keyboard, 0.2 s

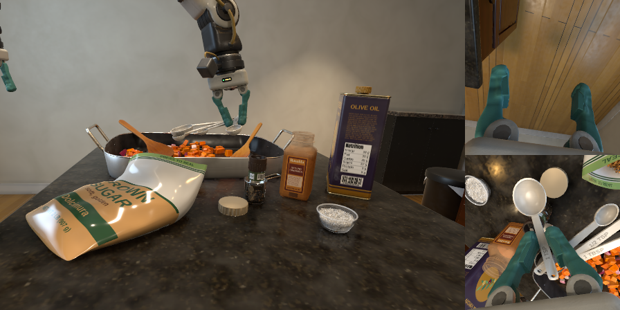R 10 65 540, 23 97 -6, -97 24 11, 8. L -605 40 703, 0 100 0, -98 0 -18, 72. Camera 246, 2 25 97, 100 -6 0

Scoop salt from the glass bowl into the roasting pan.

R> d26 f1 s15 i6 e16 l2 x8
